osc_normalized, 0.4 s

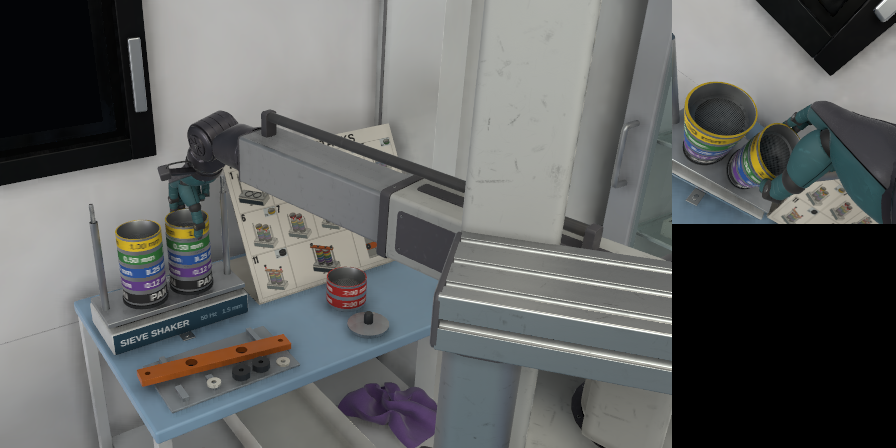R 423 773 196, 0 0 -100, 64 77 0, 78, tips 15 0 122, 24 95 122, 6 91 123, -8 28 65, -17 31 56. Base. Camera -677 154 814, 86 26 -45, 30 -96 2

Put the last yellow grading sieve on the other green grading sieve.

[-0.015, -0.033, 0.176, 0.000, 0.000, 0.000, -0.86, 0.001, -0.035, -0.001, 0.001, 0.033, -0.012, 0.000, 0.041, 0.000, -0.002, 0.003, 0.015, 0.000, 0.000, 0.000, 0.000, 0.000, 0.000]
